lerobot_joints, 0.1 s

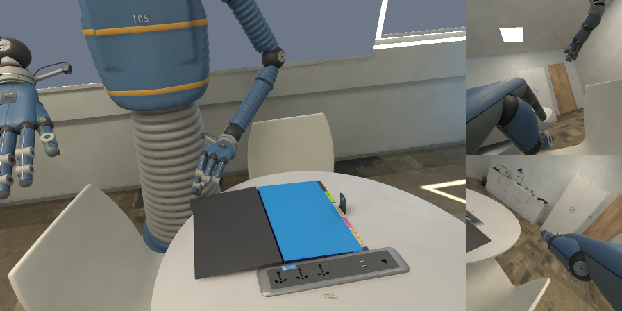R joints 90 57 59 126 21 56 -89, 599 -253 1022, 11 2 -99, 98 14 11, 46, tips 92 165 119, 47 229 154, 8 245 163, -31 231 155. L joints 170 144 -50 91 -120 34 -17, 453 120 774, 57 -49 -66, -73 7 -68, 20, tips 27 -43 198, 28 -107 200, 11 -70 119, -18 -64 107. Torso joints 490. Camera 1268 176 1388, -85 9 -51, 14 99 -7
{"right_j1.pos": 90.5, "right_j2.pos": 57.0, "right_j3.pos": 58.6, "right_j4.pos": 126.2, "right_j5.pos": 21.3, "right_j6.pos": 55.6, "right_j7.pos": -89.0, "right_grip.pos": 30, "right_thumb_x.pos": 91.9, "right_thumb_y.pos": 165.1, "right_thumb_z.pos": 118.8, "right_index_x.pos": 46.9, "right_index_y.pos": 229.1, "right_index_z.pos": 154.2, "right_middle_x.pos": 7.8, "right_middle_y.pos": 245.1, "right_middle_z.pos": 162.7, "right_ring_x.pos": -30.7, "right_ring_y.pos": 230.9, "right_ring_z.pos": 154.9, "left_j1.pos": 169.8, "left_j2.pos": 144.2, "left_j3.pos": -50.3, "left_j4.pos": 90.7, "left_j5.pos": -119.7, "left_j6.pos": 34.1, "left_j7.pos": -17.3, "left_grip.pos": 13, "left_thumb_x.pos": 26.5, "left_thumb_y.pos": -42.8, "left_thumb_z.pos": 198.2, "left_index_x.pos": 28.2, "left_index_y.pos": -107.0, "left_index_z.pos": 199.8, "left_middle_x.pos": 10.6, "left_middle_y.pos": -69.8, "left_middle_z.pos": 119.4, "left_ring_x.pos": -18.4, "left_ring_y.pos": -64.4, "left_ring_z.pos": 106.8, "t1.pos": 490.3}

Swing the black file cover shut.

{"right_j1.pos": 90.5, "right_j2.pos": 56.9, "right_j3.pos": 58.6, "right_j4.pos": 126.2, "right_j5.pos": 21.3, "right_j6.pos": 55.7, "right_j7.pos": -89.0, "right_grip.pos": 30, "right_thumb_x.pos": 91.8, "right_thumb_y.pos": 165.2, "right_thumb_z.pos": 118.7, "right_index_x.pos": 46.8, "right_index_y.pos": 229.1, "right_index_z.pos": 154.2, "right_middle_x.pos": 7.7, "right_middle_y.pos": 245.1, "right_middle_z.pos": 162.7, "right_ring_x.pos": -30.7, "right_ring_y.pos": 230.9, "right_ring_z.pos": 154.9, "left_j1.pos": 169.5, "left_j2.pos": 145.7, "left_j3.pos": -49.2, "left_j4.pos": 88.5, "left_j5.pos": -122.5, "left_j6.pos": 33.4, "left_j7.pos": -15.2, "left_grip.pos": 13, "left_thumb_x.pos": 26.6, "left_thumb_y.pos": -42.6, "left_thumb_z.pos": 198.6, "left_index_x.pos": 28.0, "left_index_y.pos": -106.6, "left_index_z.pos": 199.5, "left_middle_x.pos": 10.5, "left_middle_y.pos": -69.8, "left_middle_z.pos": 119.5, "left_ring_x.pos": -18.4, "left_ring_y.pos": -64.4, "left_ring_z.pos": 106.9, "t1.pos": 490.6}
